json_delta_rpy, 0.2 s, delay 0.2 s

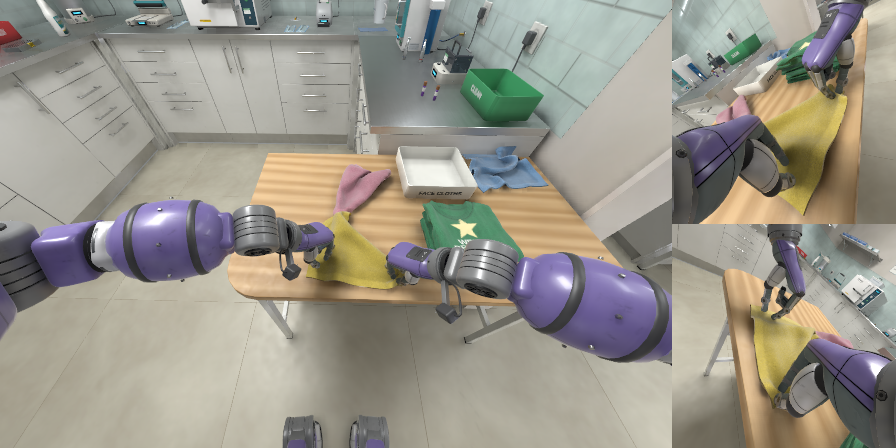R 389 -144 816, 5 -2 -100, 72 69 2, 0, tips 15 38 123, 16 56 125, 7 45 63, -10 43 55. L 431 35 826, -4 -4 -100, -70 71 0, 5, tips 15 -32 124, 16 -61 126, 7 -44 70, -10 -41 65. Base. Head 0 52. Camera 160 0 1311, 62 0 -78, 0 -100 0

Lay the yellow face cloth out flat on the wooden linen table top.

{"left": {"position": {"x": -0.2, "y": 3.7, "z": 3.5}, "rotation": {"roll": -0.5, "pitch": 0.1, "yaw": 6.7}, "grip": 0.17, "thumb": {"thumb_x": 0.2, "thumb_y": 2.7, "thumb_z": -0.1}, "index": {"index_x": 0.4, "index_y": -3.2, "index_z": -0.1}, "middle": {"middle_x": 0.8, "middle_y": 0.0, "middle_z": 1.0}}}
